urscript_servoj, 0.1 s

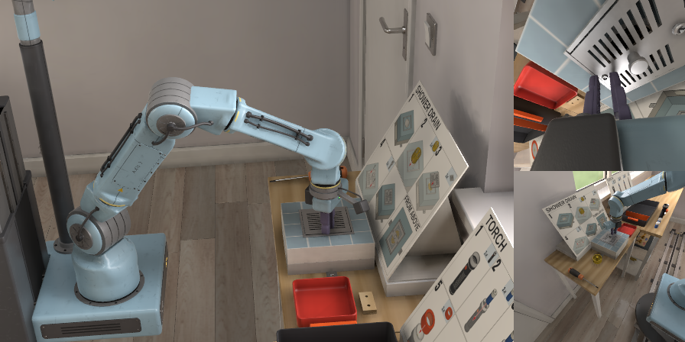R joints 34 31 35 94 -40 71 -164, 572 -98 89, 1 0 -100, 50 86 0, 14. Torso joints 345. Base. Camera 404 -1583 1078, 1 87 -49, 100 -5 -5
servoj([0.5986, 0.5493, 0.6035, 1.6350, -0.6897, 1.2448, -2.8550])
rq_move(205)
set_torso([0.345])
set_base([0.000, 0.000, 0.0000])

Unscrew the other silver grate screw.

servoj([0.5664, 0.5369, 0.5512, 1.6383, -0.6563, 1.2431, -2.6567])
rq_move(190)
set_base([0.000, 0.000, 0.0002])
